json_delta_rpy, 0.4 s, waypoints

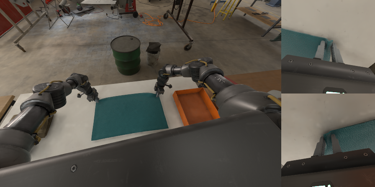R 539 -264 16, -8 11 -99, -99 5 9, 20. L 597 289 15, -5 -10 -99, 100 -7 -4, 21. Base. Head -12 58. Camera 117 -15 778, 52 -11 -85, -21 -98 0

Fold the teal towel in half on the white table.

{"right": {"position": {"x": -6.3, "y": 0.4, "z": -1.3}, "grip": 0.09}, "left": {"position": {"x": -6.9, "y": 1.1, "z": -2.1}, "rotation": {"roll": -0.5, "pitch": -0.1, "yaw": 0.0}, "grip": 0.09}, "base": {"forward": -0.1, "left": 0.0, "turn_left": 0.0}, "head": {"pan": 0.1, "tilt": 0.0}}
